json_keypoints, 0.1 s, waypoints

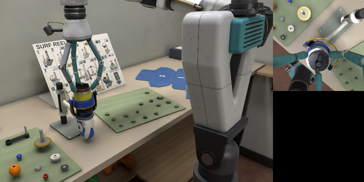R 401 155 204, -1 0 -100, 23 -97 0, 51, tips 0 -32 199, 28 16 200, -28 16 200. Camera -204 550 486, 63 -67 -39, -73 -69 1
{"arm": {"points": [401.2, 154.7, 323.7, 392.3, 189.3, 203.7, 408.9, 119.9, 203.7], "thumb": [0.0, -31.9, 199.3], "index": [27.7, 16.1, 199.6], "middle": [-28.0, 16.2, 199.6]}}

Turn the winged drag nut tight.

{"arm": {"points": [401.4, 155.0, 324.4, 392.6, 189.8, 204.4, 409.0, 120.1, 204.4], "thumb": [0.0, -32.2, 199.2], "index": [28.4, 16.2, 199.7], "middle": [-28.0, 16.6, 199.5]}}
